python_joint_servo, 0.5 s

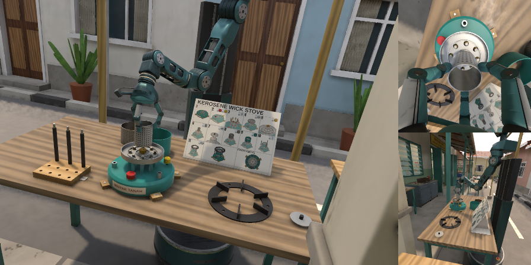R joints 56 23 93 20 -82 151, 374 -375 234, 0 1 -100, -91 41 0, 59, tips 0 -37 152, 33 19 152, -33 19 152. Torso joints 827. Base. Camera 1328 -402 595, -90 23 -36, 20 97 12
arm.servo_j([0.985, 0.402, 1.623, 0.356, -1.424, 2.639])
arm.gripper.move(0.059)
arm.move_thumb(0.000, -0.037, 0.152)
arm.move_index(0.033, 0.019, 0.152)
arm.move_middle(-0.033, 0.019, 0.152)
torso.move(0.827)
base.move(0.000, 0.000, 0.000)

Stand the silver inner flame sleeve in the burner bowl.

arm.servo_j([0.981, 0.376, 1.566, 0.357, -1.337, 2.609])
arm.gripper.move(0.045)
arm.move_thumb(0.000, -0.020, 0.147)
arm.move_index(0.013, 0.005, 0.144)
arm.move_middle(-0.013, 0.006, 0.145)
